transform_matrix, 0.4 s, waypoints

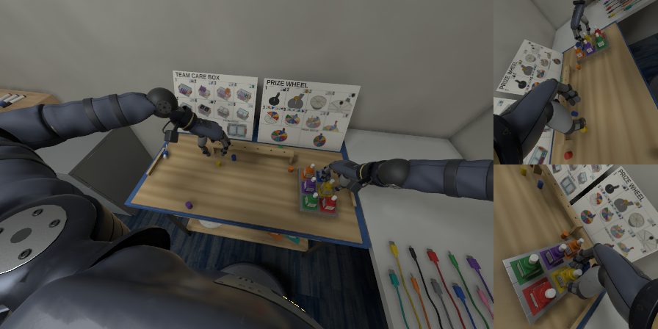R 531 -135 98, 0 0 -100, 70 72 0, 29, tips 15 25 124, 24 69 125, 7 69 125, -10 40 66, -22 40 59. L 431 280 192, 0 1 -100, -57 82 0, 34, tips 15 -22 125, 23 -71 125, 6 -71 126, -10 -40 66, -22 -39 60. Base. Head 23 53. Camera 119 29 625, 56 24 -79, 39 -92 0
right matrix: -0.717 0.697 -0.002 0.531 0.697 0.717 -0.003 -0.135 -0.001 -0.003 -1.000 0.098; gripper: 0.029; thumb: 0.015 0.025 0.124; index: 0.024 0.069 0.125; middle: 0.007 0.069 0.125; ring: -0.010 0.040 0.066; little: -0.022 0.040 0.059
left matrix: -0.820 -0.573 -0.001 0.431 -0.573 0.820 0.006 0.280 -0.003 0.005 -1.000 0.192; gripper: 0.034; thumb: 0.015 -0.022 0.125; index: 0.023 -0.071 0.125; middle: 0.006 -0.071 0.126; ring: -0.010 -0.040 0.066; little: -0.022 -0.039 0.060
base: 0.000 0.000 0.000
head: 0.400 0.917

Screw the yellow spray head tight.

right matrix: -0.824 0.567 -0.002 0.532 0.567 0.824 -0.005 -0.136 -0.001 -0.006 -1.000 0.099; index: 0.023 0.069 0.125; ring: -0.010 0.039 0.065
left matrix: -0.820 -0.573 -0.001 0.431 -0.573 0.820 0.005 0.280 -0.002 0.004 -1.000 0.192; thumb: 0.015 -0.023 0.124; little: -0.021 -0.039 0.060
base: 0.000 0.000 0.001
